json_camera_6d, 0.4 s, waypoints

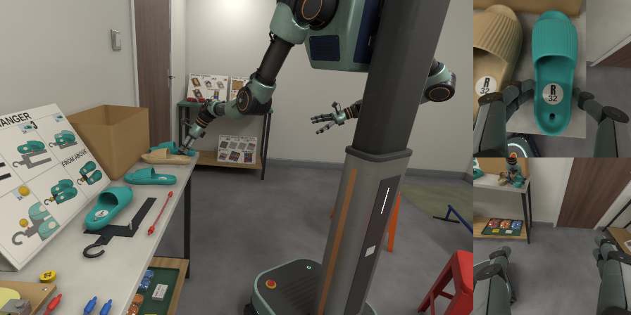R 413 -165 1387, -89 35 30, 8 -52 85, 126, tips 0 -75 146, 12 74 147, -12 74 147. L -249 -33 1242, -58 78 26, -2 -33 94, 61, tips 0 39 145, 12 -35 147, -12 -43 147. Base. Camera 430, 7 -94 -34
{"right": {"position": [0.413, -0.165, 1.387], "rotation": [-0.447, -0.784, -0.431, 0.083, -0.516, 0.853], "gripper": 0.126, "thumb": [0.000, -0.075, 0.146], "index": [0.012, 0.074, 0.147], "middle": [-0.012, 0.074, 0.147]}, "left": {"position": [-0.249, -0.033, 1.242], "rotation": [-0.818, -0.538, -0.203, -0.018, -0.330, 0.944], "gripper": 0.061, "thumb": [0.000, 0.039, 0.145], "index": [0.012, -0.035, 0.147], "middle": [-0.012, -0.043, 0.147]}, "base": [0.000, 0.000, 0.000]}

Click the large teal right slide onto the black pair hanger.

{"right": {"position": [0.413, -0.165, 1.387], "rotation": [-0.448, -0.783, -0.432, 0.083, -0.517, 0.852], "gripper": 0.126, "thumb": [0.000, -0.075, 0.146], "index": [0.012, 0.074, 0.147], "middle": [-0.012, 0.074, 0.147]}, "left": {"position": [-0.248, -0.031, 1.244], "rotation": [-0.819, -0.535, -0.207, -0.016, -0.338, 0.941], "gripper": 0.034, "thumb": [0.000, 0.011, 0.139], "index": [0.012, -0.009, 0.140], "middle": [-0.012, -0.022, 0.144]}, "base": [0.000, 0.000, 0.000]}
